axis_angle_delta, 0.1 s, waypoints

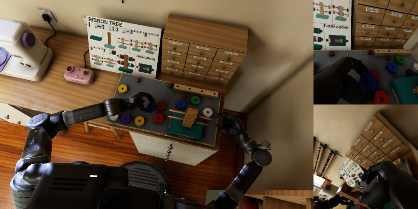R 395 -339 214, 7 100 -2, 99 -8 -7, 28, tips 15 25 125, 24 69 126, 7 68 125, -10 40 66, -21 39 59. L 458 -30 105, -7 -71 -70, -99 -3 13, 42, tips 15 -18 124, 24 -74 125, 6 -75 125, -10 -42 56, -22 -42 51. Base. Camera 77 -132 1059, 38 7 -92, 18 -98 0

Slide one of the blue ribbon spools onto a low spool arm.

right position: -0.1 0.0 0.0; rotation: 0.09 -0.12 0.99 0.3; gripper: 2.8; thumb: 0.0 0.0 0.0; index: 0.0 0.0 0.0; middle: 0.0 0.0 0.0; ring: 0.0 0.0 0.0; little: 0.0 0.0 0.0
left position: -0.7 -0.6 0.4; rotation: -0.99 0.15 0.08 6.8; gripper: 2.7; thumb: 0.2 -2.8 -0.7; index: -0.2 1.5 -0.3; middle: 0.1 1.4 -0.4; ring: 0.0 -0.1 -0.1; little: 0.1 0.1 0.0
base: 0.0 0.0 0.0
